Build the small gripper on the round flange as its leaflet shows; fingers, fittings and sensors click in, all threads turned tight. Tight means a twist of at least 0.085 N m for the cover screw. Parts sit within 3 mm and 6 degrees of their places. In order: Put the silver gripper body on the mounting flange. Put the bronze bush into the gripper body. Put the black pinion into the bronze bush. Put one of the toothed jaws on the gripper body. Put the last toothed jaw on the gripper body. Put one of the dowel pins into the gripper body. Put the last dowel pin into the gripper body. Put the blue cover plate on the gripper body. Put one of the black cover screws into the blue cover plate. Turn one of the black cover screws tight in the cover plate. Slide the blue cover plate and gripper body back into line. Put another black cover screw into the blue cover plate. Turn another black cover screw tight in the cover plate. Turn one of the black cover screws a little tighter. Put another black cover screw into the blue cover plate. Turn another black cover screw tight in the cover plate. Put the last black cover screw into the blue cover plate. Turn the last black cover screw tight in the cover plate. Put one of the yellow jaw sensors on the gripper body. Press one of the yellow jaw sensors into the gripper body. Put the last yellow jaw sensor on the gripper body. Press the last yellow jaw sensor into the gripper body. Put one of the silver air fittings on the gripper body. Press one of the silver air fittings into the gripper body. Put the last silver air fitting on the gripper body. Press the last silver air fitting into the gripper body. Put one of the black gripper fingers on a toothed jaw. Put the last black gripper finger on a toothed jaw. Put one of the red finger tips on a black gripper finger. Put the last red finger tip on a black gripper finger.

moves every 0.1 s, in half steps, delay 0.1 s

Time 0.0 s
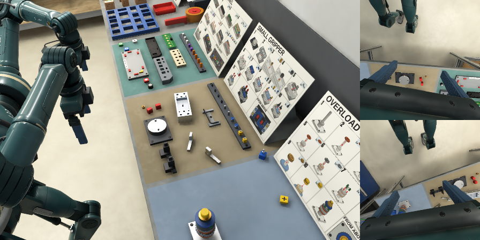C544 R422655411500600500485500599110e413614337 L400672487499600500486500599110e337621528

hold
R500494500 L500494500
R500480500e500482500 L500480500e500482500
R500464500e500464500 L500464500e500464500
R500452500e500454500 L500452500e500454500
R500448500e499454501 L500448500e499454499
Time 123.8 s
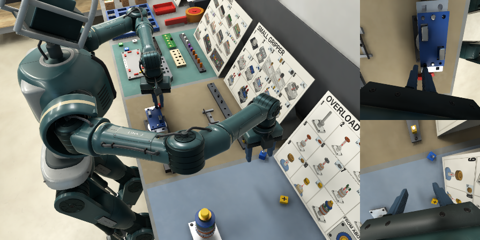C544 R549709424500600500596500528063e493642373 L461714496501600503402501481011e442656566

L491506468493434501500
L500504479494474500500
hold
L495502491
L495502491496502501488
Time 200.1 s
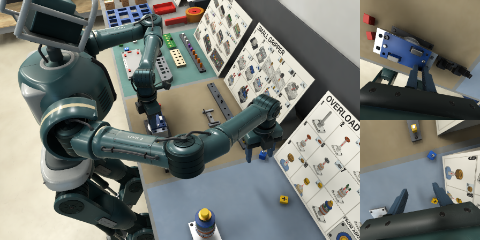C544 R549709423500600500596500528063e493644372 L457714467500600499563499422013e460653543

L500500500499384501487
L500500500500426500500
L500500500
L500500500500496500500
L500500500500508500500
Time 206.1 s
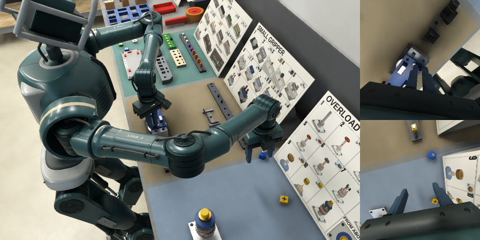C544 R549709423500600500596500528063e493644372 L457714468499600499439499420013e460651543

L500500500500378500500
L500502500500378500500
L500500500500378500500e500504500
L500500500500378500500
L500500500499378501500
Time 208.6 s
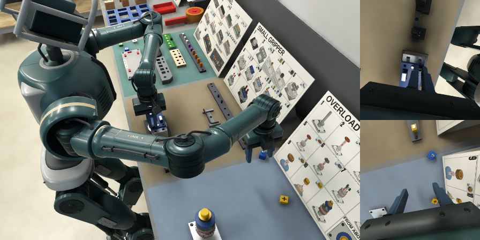C544 R549709423500600500596500528063e493644372 L457714467499600499400499500008e460650543

L501498501501620499500
L500498500501622499500e502484496
L500498497500622500500
L499498499500622500500
L499498499500622500500
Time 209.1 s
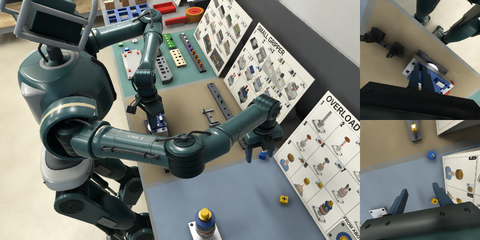C544 R549709423500600500596500528063e493644372 L458714468500600499455501589008e460648542

L499498499500622500500
L500498500500622500500
L500498500500622500500
L500498500501622499500
L500498500501622499500
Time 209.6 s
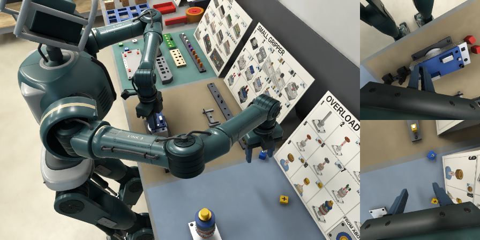C544 R549709423500600500596500528063e493644372 L458714467499600499560501580008e460647542

L500498500501622499500e502488496
L500498500500614500500
L500498500500572500500
L500498500500528500500
hold
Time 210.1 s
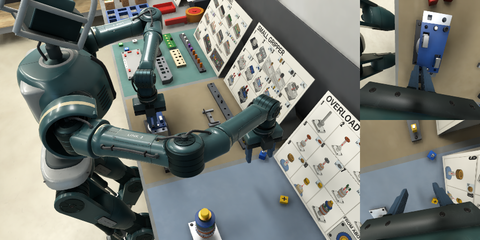C544 R549709423500600500596500528063e493643372 L457714467499600499599501516008e460646542

hold
hold
hold
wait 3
L500496500500500500510
L500496500500500500505
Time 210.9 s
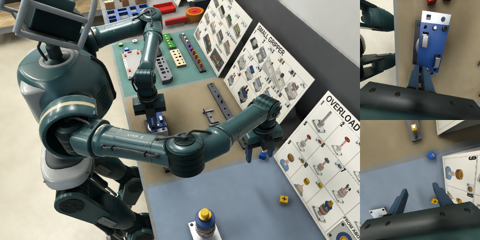C544 R549709423500600500596500528063e493643372 L457714467499600499599501516013e460646542

hold
hold
L499500501500474500500
L495498507500426500500
L494498508500392500500
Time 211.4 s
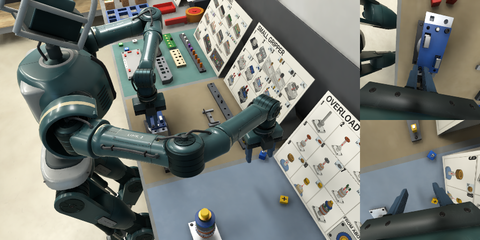C544 R549709423500600500596500528063e493643372 L457713468499600499592501539013e460646543

L494500502500380500500
L497500497499378501500
L498500494499378501500
L499500496499378501500e502500493
L499500496500378500500
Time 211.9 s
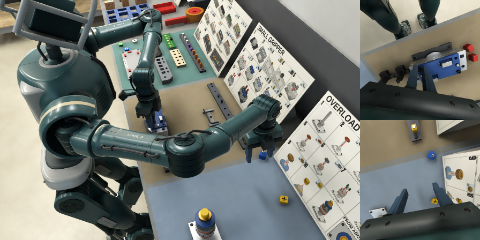C544 R549709423500600500596500528063e493643372 L456713468500600499507501600013e460647542

L502500496500378500500
L502500496499378501500
L503500495499378501500
L504500496499378501500
L504500496500378500500
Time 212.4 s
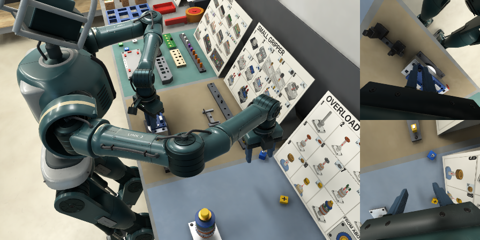C544 R549709423500600500596500528063e493643372 L457713466499600499420500560013e460649542

L504500499500378500500
L506500500500378500500e500504500
L505500503499378501500
L503500503499404501500
L500500500500452500500
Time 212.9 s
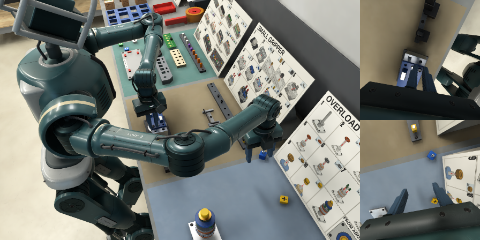C544 R549709423500600500596500528063e493643372 L458713467499600498413499450013e460652542

hold
hold
hold
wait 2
L500502500
hold
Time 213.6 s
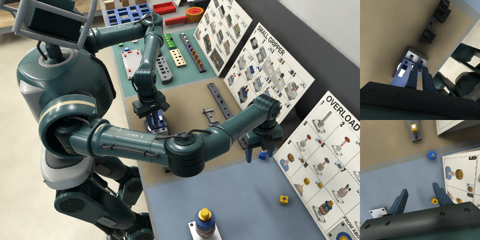C544 R549709423500600500596500528063e493643372 L458713466500600499416499446013e460652542

hold
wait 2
L501502499501498501500
L501506499
L500508500500500500487
L500506500
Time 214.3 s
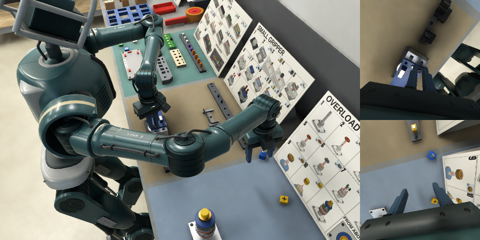C544 R549709423500600500596500528063e493643372 L458714466499600499416499445010e460652541

hold
hold
L500506500500508500500
L499506499500548500500
L496506498500594500500
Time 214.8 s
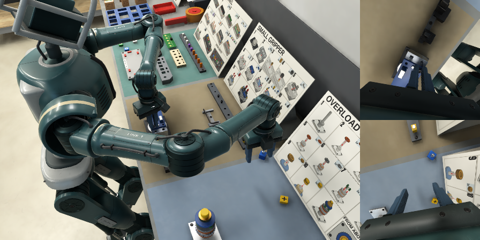C544 R548709423500600500596500528063e493643372 L458714466499600499410499457009e460652541

L496506498500618500500
L494506500500622500500
L496506501500620500500
L497506503500620500500
L497506503500622500500
